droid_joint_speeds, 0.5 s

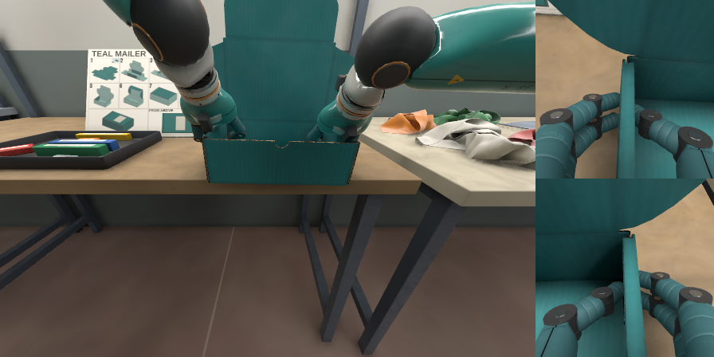R joints 76 53 -60 115 -155 81 -13, 597 -135 832, 73 0 -69, 1 -100 2, 4, tips 0 -7 144, 12 14 146, -12 14 147. L joints 137 42 -132 114 42 -51 -143, 590 100 846, 69 1 -72, 1 -100 -1, 3, tips 0 10 142, 12 -11 145, -12 -11 145. Torso joints 406. Base. Head 0 28. Camera 189 0 962, 88 0 -47, 0 -100 0

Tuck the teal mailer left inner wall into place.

[0.00, 0.00, 0.00, 0.00, 0.00, 0.00, 0.00, 1.00, 0.000, 0.000, 0.000, 0.000, 0.000, 0.000, 0.000, 0.000, 0.000, 0.02, 0.00, 0.00, 0.01, 0.02, -0.02, -0.01, 1.00, 0.000, 0.012, 0.008, 0.000, -0.012, 0.008, 0.000, -0.009, 0.006, 0.000, 0.000, 0.000, 0.000, 0.00, 0.00]
